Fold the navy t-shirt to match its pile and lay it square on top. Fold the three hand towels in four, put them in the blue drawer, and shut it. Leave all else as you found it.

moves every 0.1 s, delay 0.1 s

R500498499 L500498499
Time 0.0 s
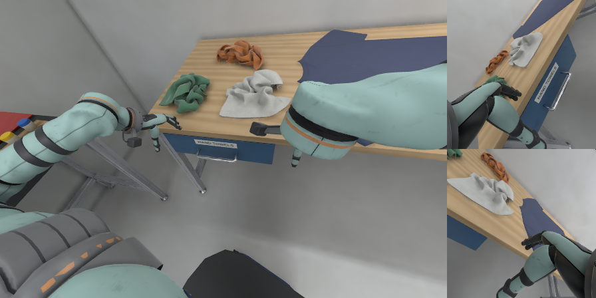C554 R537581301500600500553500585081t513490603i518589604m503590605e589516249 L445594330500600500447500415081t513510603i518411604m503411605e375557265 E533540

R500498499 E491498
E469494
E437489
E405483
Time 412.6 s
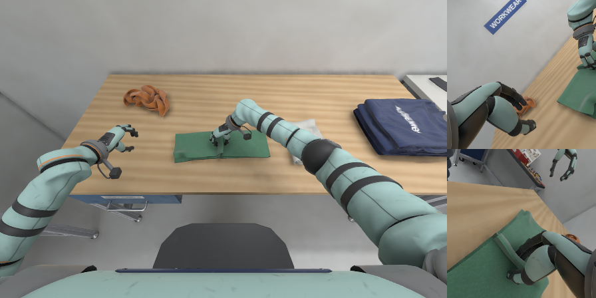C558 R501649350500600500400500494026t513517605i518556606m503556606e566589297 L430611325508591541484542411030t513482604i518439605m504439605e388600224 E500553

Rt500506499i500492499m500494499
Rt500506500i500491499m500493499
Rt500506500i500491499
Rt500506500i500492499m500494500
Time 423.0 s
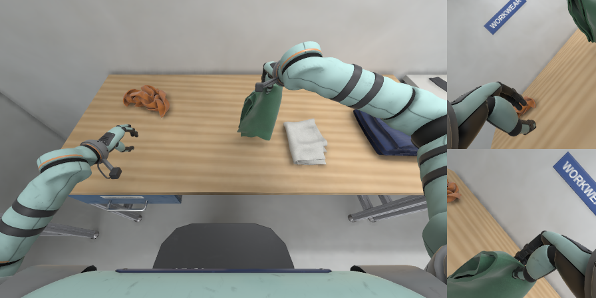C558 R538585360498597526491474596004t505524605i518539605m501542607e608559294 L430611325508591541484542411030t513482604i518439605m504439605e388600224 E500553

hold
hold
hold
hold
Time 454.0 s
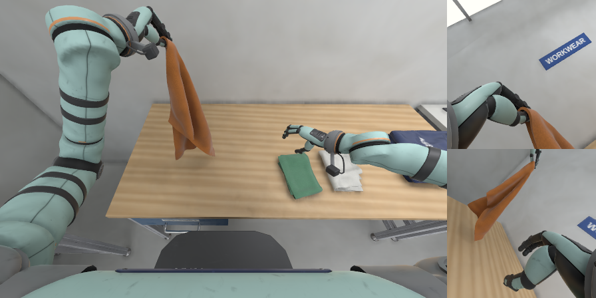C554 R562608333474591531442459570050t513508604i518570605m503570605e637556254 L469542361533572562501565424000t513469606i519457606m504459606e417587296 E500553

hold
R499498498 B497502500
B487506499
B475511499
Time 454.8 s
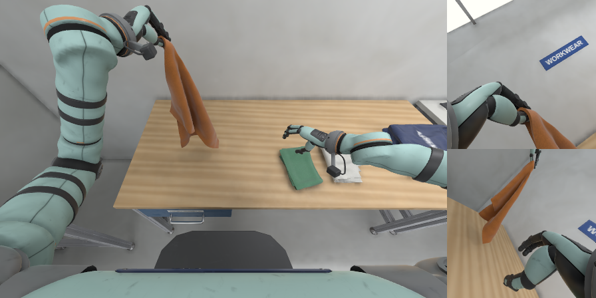C554 R562607332474591532441459570050t513508604i518570605m503570605e638556254 L469541360533571562501566425000t513469606i519457606m504459606e418587297 E500553

hold
L506504515
hold
hold
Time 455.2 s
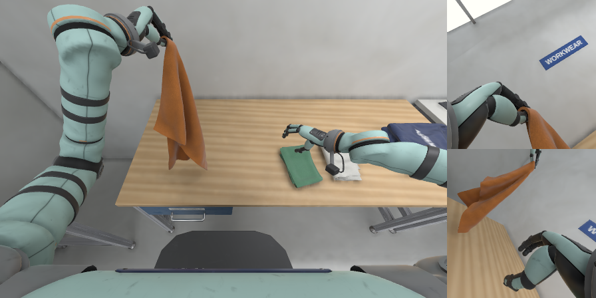C554 R562609333474591531442460571050t513508604i518570605m503570605e636556253 L469543362532572561501565424000t513469606i519457606m504459606e417587295 E500553

hold
hold
hold
hold
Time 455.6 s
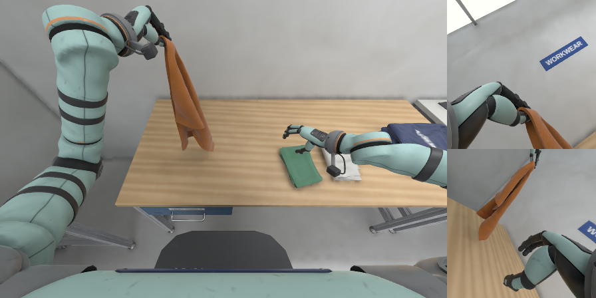C554 R562608332474591532442459570050t513508604i518570605m503570605e638556255 L469542361533571562501565424000t513469606i519457606m504459606e418587297 E500553

L501500503
hold
hold
hold
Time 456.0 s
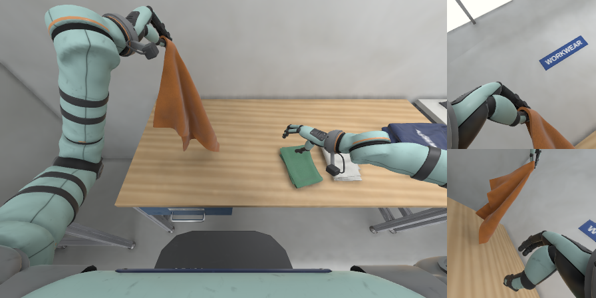C554 R562608332474591531442460570050t513508604i518570605m503570605e637556253 L469542361533572562501565424000t513469606i519457606m504459606e417587295 E500553

hold
R499499498
hold
hold
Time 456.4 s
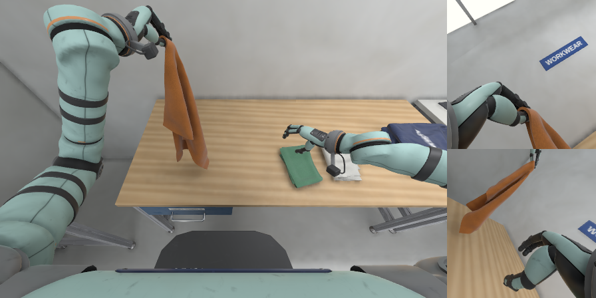C554 R562608332474591531442459570050t513508604i518570605m503570605e637556254 L469542361533571562501565424000t513469606i519457606m504459606e417587296 E500553

hold
hold
hold
hold
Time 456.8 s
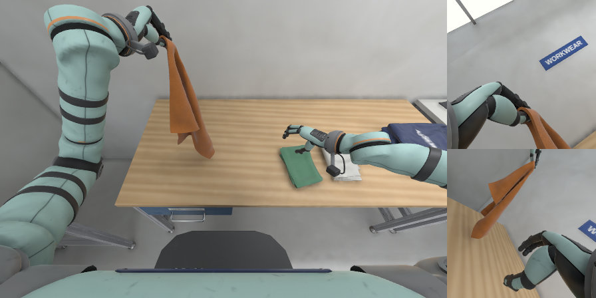C554 R562608332474591531442459570050t513508604i518570605m503570605e637556253 L469542361533572562501565424000t513469606i519457606m504459606e417587296 E500553

R499498499
hold
hold
hold
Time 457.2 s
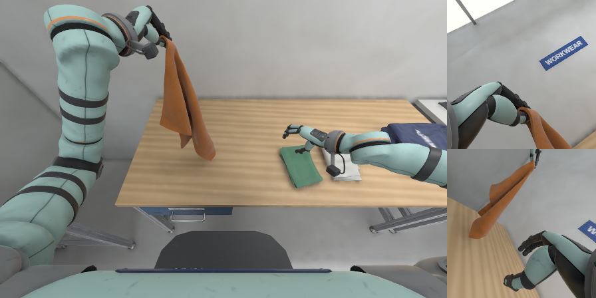C554 R562608332474591531442459570050t513508604i518570605m503570605e637556254 L469542361533572562501565424000t513469606i519457606m504459606e417587296 E500553

hold
hold
hold
hold
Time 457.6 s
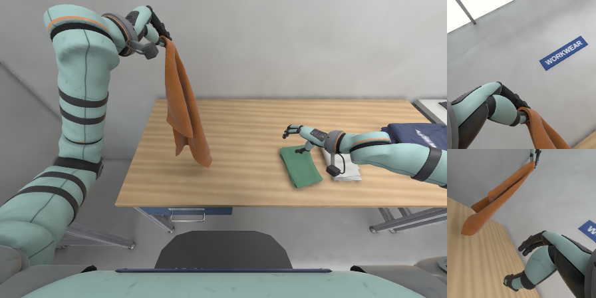C554 R562608332474591531442459570050t513508604i518570605m503570605e637556254 L469542361533572562501565424000t513469606i519457606m504459606e417587296 E500553

hold
hold
hold
hold
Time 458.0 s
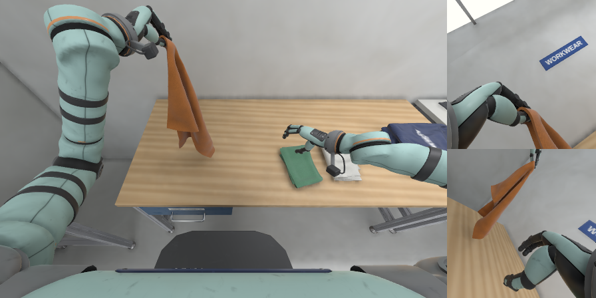C554 R562608332474591531442459570050t513508604i518570605m503570605e637556254 L469542361533572562501565424000t513469606i519457606m504459606e417587296 E500553

hold
hold
hold
hold
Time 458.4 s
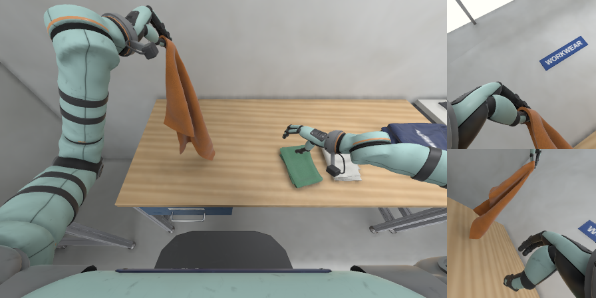C554 R562608332474591531442459570050t513508604i518570605m503570605e637556254 L469542361533572562501565424000t513469606i519457606m504459606e417587296 E500553

hold
hold
hold
hold
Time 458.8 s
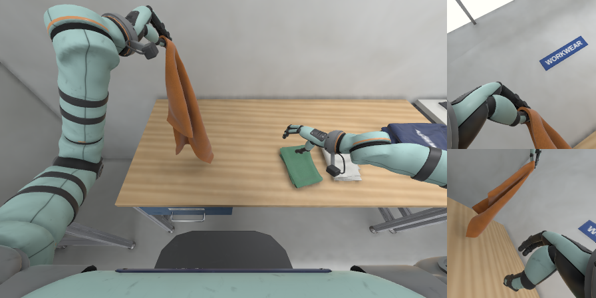C554 R562608332474591531442459570050t513508604i518570605m503570605e637556254 L469542361533572562501565424000t513469606i519457606m504459606e417587296 E500553

hold
hold
hold
hold
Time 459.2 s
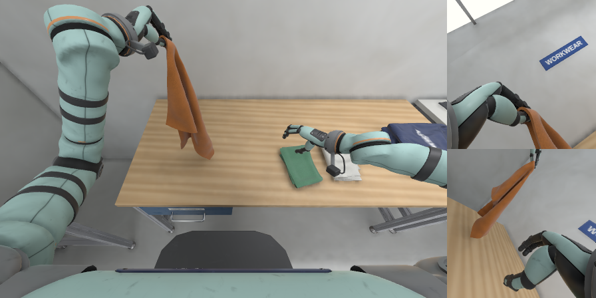C554 R562608332474591531442459570050t513508604i518570605m503570605e637556254 L469542361533572562501565424000t513469606i519457606m504459606e417587296 E500553

hold
hold
hold
hold
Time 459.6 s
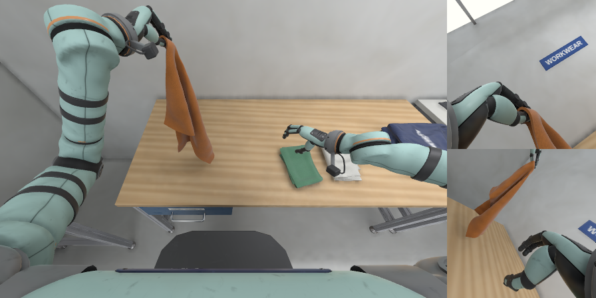C554 R562608332474591531442459570050t513508604i518570605m503570605e637556254 L469542361533572562501565424000t513469606i519457606m504459606e417587296 E500553

hold
hold
hold
hold
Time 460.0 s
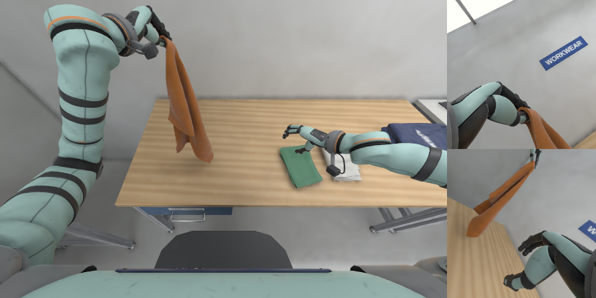C554 R562608332474591531442459570050t513508604i518570605m503570605e637556254 L469542361533572562501565424000t513469606i519457606m504459606e417587296 E500553

hold
hold
hold
hold
